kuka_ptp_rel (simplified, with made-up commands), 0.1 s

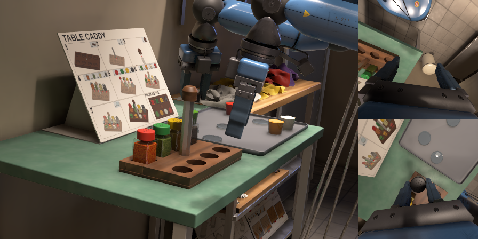R joints -22 4 98 -17 -98 -104, 466 -129 149, 16 -25 -95, -83 -55 1, 39. L joints 6 -33 134 0 -91 1, 267 238 174, 17 3 -98, -12 99 0, 94. Torso joints 830. Base. Camera 46 1284 422, 30 -93 -23, -94 -32 8

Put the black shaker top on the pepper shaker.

R: PTP_REL {A1 -0.77, A2 -0.81, A3 0.30, A4 0.67, A5 1.98, A6 -4.40}
R: GRIP(33.1)
